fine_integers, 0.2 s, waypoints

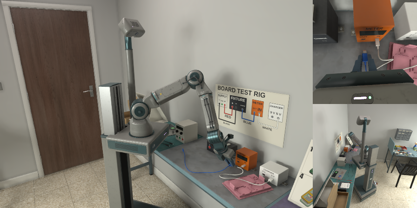R 605 54 41, 38 36 -85, 81 -58 12, 16. Base. Camera 647 -1090 701, -39 89 -26, 92 39 -4
60453,5354,4101,-25550,-13668,-7830,1613,0,0,0

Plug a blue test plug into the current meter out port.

60830,6183,3889,-25585,-13688,-7843,876,-11,0,4
